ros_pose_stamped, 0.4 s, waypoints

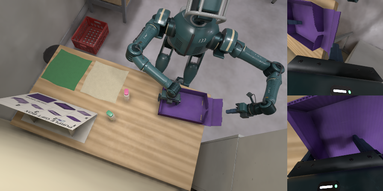R 468 -6 833, 0 2 -100, -10 99 2, 108. L 428 361 900, 7 -53 -85, -9 84 -53, 0. Base. Camera 867 -98 1883, -34 -6 -94, -32 94 5
right_pose: {position: {x: 0.4677, y: -0.0061, z: 0.8335}, orientation: {x: -0.052, y: 0.999, z: 0.012, w: 0.001}}
right_gripper: {position: 0.1080}
left_pose: {position: {x: 0.4277, y: 0.3611, z: 0.8995}, orientation: {x: -0.054, y: 0.960, z: -0.275, w: 0.020}}
left_gripper: {position: 0.0000}
base: {forward: 0.0000, left: 0.0000, turn_left: 0.000}

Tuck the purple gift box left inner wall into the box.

right_pose: {position: {x: 0.4671, y: -0.0067, z: 0.8255}, orientation: {x: -0.052, y: 0.999, z: 0.003, w: -0.001}}
right_gripper: {position: 0.1085}
left_pose: {position: {x: 0.4279, y: 0.3673, z: 0.8683}, orientation: {x: -0.053, y: 0.938, z: -0.341, w: 0.024}}
